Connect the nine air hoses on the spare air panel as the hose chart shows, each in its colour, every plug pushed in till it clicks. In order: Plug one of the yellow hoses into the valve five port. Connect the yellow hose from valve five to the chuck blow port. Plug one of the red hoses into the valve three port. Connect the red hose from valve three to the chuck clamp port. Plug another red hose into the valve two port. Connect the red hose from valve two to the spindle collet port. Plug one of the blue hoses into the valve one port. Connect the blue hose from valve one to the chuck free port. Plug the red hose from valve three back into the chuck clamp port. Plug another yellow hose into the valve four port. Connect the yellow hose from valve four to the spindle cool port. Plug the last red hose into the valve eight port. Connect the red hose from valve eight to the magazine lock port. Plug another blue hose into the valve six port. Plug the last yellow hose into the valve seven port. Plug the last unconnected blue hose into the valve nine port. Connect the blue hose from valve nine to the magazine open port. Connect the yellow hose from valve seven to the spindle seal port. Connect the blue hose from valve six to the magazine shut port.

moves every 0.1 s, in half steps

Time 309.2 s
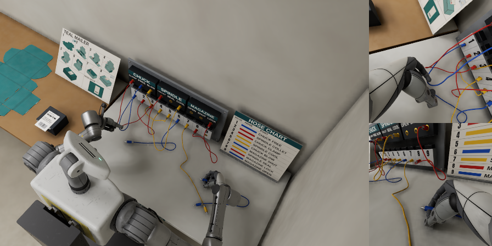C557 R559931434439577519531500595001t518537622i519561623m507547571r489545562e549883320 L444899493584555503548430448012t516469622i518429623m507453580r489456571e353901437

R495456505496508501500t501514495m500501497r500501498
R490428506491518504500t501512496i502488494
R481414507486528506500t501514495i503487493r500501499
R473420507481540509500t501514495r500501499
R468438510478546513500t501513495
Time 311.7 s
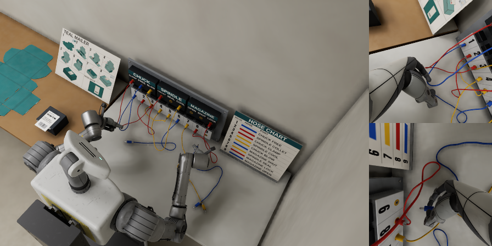C557 R547917475471537588539589475001t518538622i523561624m507548568r489546560e517904359 L444899494584555503548430448012t516469622i518429623m507453580r489456571e353901437

R536502543t501514495
R527494538t501514495
R519486528t501514495
R512480516t501514495
R507482506t501511496i499489494
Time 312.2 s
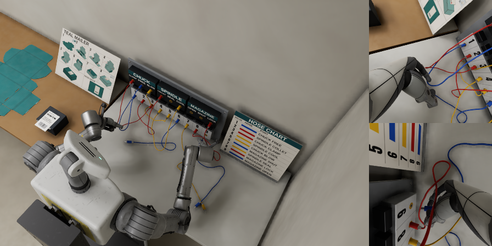C557 R553915483472537588540589476001t518538622i523561624m507548568r489546560e521900368 L444900494584555503548429448012t516469622i518429623m507453580r489456571e352901437

Rt501506498i498493497m500501499
Rt500506498
Rt500507498
Rt500507498
hold
hold
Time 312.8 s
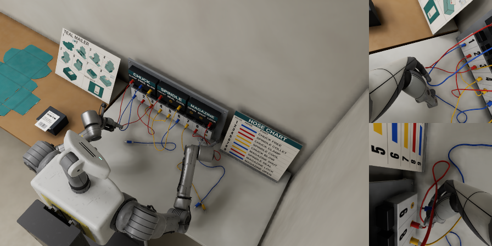C557 R553915484472537588540588476002t517537622i520561624m507549567r489546560e521900369 L444900494584555503548429448012t516469622i518429623m507453580r489456571e352901437

R501498496
hold
hold
hold
R503500505497504503500t501509497i501491496m500499501
R507500512493506504500t501513495i502487493r500500501
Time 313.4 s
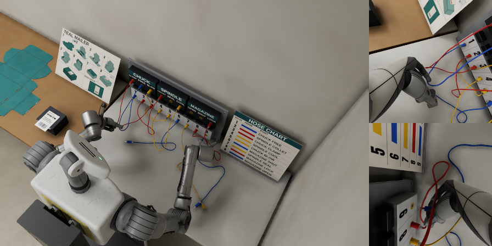C557 R554915484472538588539589474002t517537622i520561624m507549567r489546560e521899369 L444899494584555503548429448012t516469622i518429623m507453580r489456571e352901437

R508498515493506504500t501515495i502486492
R508498510493506502500t501515495i502486492
R504494507t501515495
R503492505t501515494r500500499
R505492505t501515494
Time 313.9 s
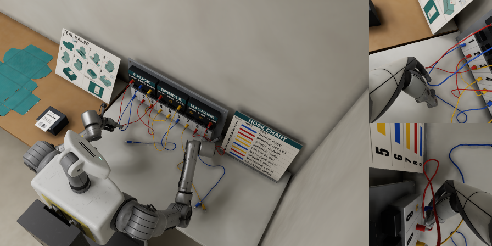C557 R555914487475541588536588469001t518538622i519561624m507548568r489546561e522897374 L444900494584555503548429448012t516469622i518429623m507453580r489456571e352901437

R506494508t501515494
R506496508t501515495
R506498508t501515495
R506498508t501515495
R505498505t501515494
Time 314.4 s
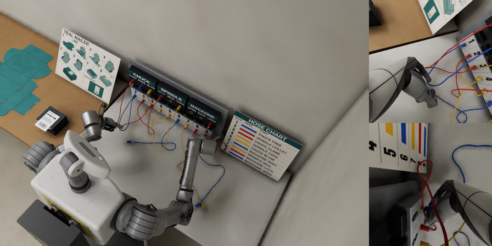C557 R557914489475541588536588469001t518538622i519561624m507548568r489546560e523895377 L444899494584555503548429448012t516469622i518429623m507453580r489456571e352901437

Rt502518493i504483490
Rt502521491i504480488
R501500502t503524490i505478486
Rt503526488i506475484
Rt503529486i506473481
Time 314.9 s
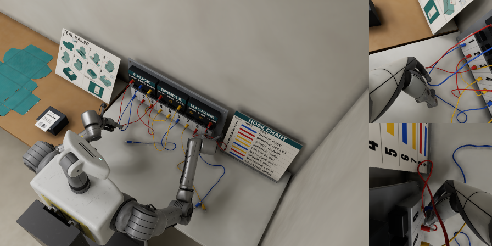C557 R557914490475541588536588469000t518538622i519560623m507548568r489546560e523895377 L444899493584555503548429448012t516469622i518429623m507453580r489456571e352901437

Rt504531485i507472480
R503498505t504531485
R506498508t504531485
R508498510t503531485i506473481
R508500510t503531485
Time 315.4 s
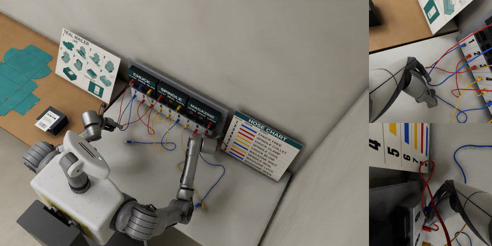C557 R558914491475541588536588469000t518537622i519560623m507548568r489546560e524895378 L444899493584555503548429448012t516469622i518429623m507453580r489456571e352901437

R509500513t503531485
R510498515t504531485
R510498515t504531485
R510500515t504531485e511488511
R510498515t504531486
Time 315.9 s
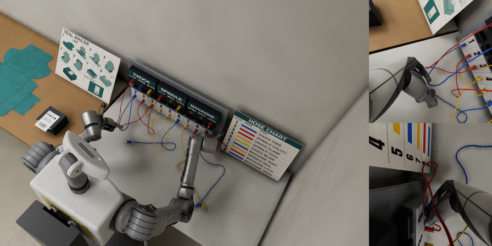C557 R559914492475541588536588469001t518537621i519560623m507548568r489546560e525893379 L444899493584555503548429448012t516469622i518429623m507453580r489456571e353901437

R512498516t504531486
Rt504531485
Rt504531485
R510498515t504531485
Rt504531486
Rt504531486i506474482
R508498510t502523491i504481488m499500502r500499503
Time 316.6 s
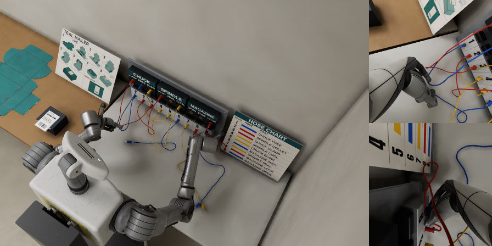C557 R559914492475541588536588469001t518537621i519559622m507548568r489546560e525893380 L444899493584555503548429448012t516469622i518429623m507453580r489456571e353901437

R505498505t500507498i501497497m499499507r500499506
R505498505499500502500t499496500i499509501m500499510r500496508
Rt499494501i498511502m500500505r500498508
Rt499494501i498511502m500500502
Rt499495502i499504501m500500502r500501503
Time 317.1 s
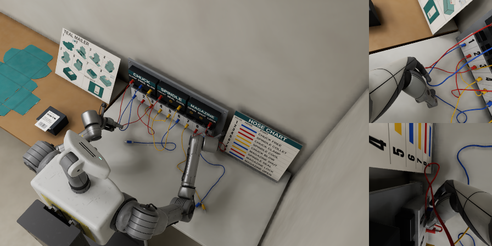C557 R560914493475541588536588469010t517533621i518571624m507547576r489543570e525893380 L444900494584555503548429448012t516469622i518429623m507453580r489456571e353901437

Rt499495502m500499503
R500494500i500498500m500500502
R505486483m500500502
R508480463
R509474438499498496500
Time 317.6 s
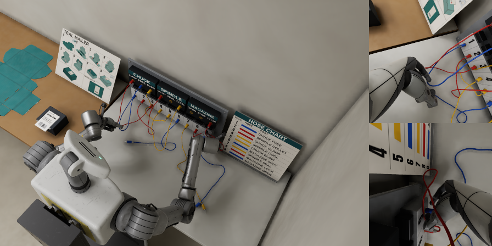C557 R560912490475541588536588469014t516529623i518570624m507547580r489544571e526894377 L444900494584555503548429448012t516469622i518429623m507453580r489456571e352901437

R505470421498492491500
R493468405496484484500t500501499e520516427
R482468393494478478500t500502499e522516413
R473470387492476475500t500502499e518514405
R469472386493474473500t500502500e514510402
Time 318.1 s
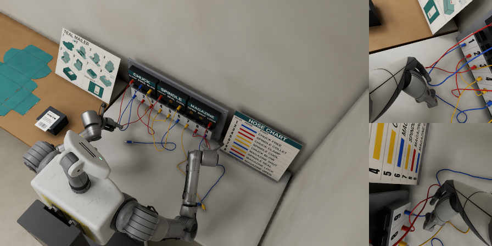C557 R558905465471549582553580471012t516530622i518570624m507547580r489544571e529899357 L444899493584555503548429448012t516469622i518429623m507453580r489456571e352901437

R469472386495474472500e512506395
R471474388495474472500e510500397
R476478408496478478500e507496413
R481484433498484485500e505494437
R489490464e504496464
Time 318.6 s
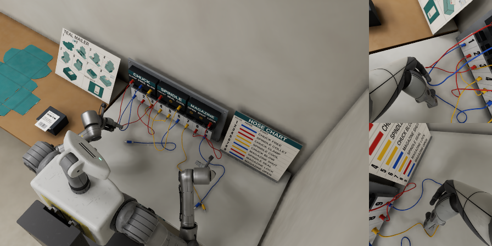C557 R551899440468559575574565480011t516531622i518570624m507547580r489544571e531899333 L444899493584555503548429448012t516469622i518429623m507453580r489456571e352901437

hold
R499498498500498500500
hold
hold
hold
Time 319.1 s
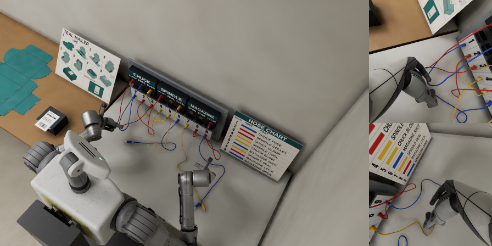C557 R551899438467559574574564482011t516531622i518570624m507547580r489544571e531899331 L444899494584555503548430448012t516469622i518429623m507453580r489456571e353901437

hold
R501500496499490496500
R505502491500476494500
R508506486499462489500
R510506480499450487500
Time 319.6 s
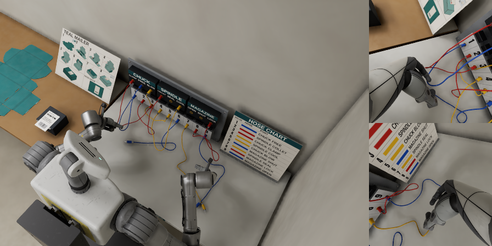C557 R551900437459561568579561493011t516531622i518570624m507547580r489544571e535896327 L444900494584555503548429448012t516469622i518429623m507453580r489456571e352901437

R510506480502444486500
R510506480504444485500
R510506480504444485500
R510506480506444485500
R508506479508444488500
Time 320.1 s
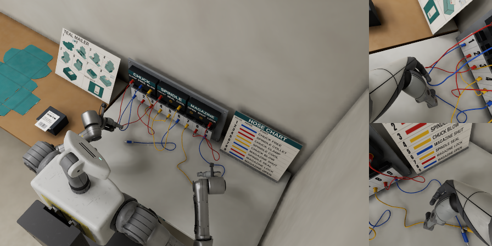C557 R553902431439567543579549536011t516531622i518570624m507547580r489544571e545885317 L444899493584555503548430448012t516469622i518429623m507453580r489456571e352901437

R508506479508444488500
R507506481510444488500
R507506481511444489500
R507506481513444489500
R505506481513444491500
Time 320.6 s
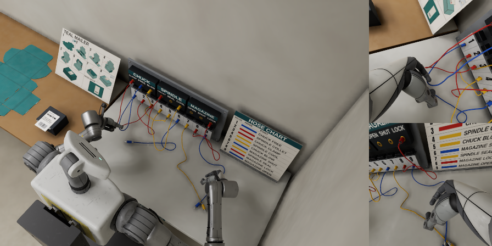C557 R555905425432571516555537575011t516531622i518570624m507547580r489544571e553875312 L445899493584555503548430448012t516469622i518429623m507453580r489456571e352901437

R505506481514444494500
R505508481514442494500
R505508483514442495500
R503506482515444498500
R503506482515444498500e513498537
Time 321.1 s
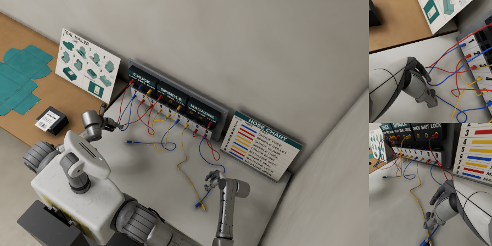C557 R557908419434574490512523597011t516531622i518570624m507547580r489544571e559870316 L445899493584555503548430448012t516469622i518429623m507453580r489456571e353901437

R503506480515444500500
R503506480514444502500
R503506482516444502500
R503508482515444504500
R501512480513444506500
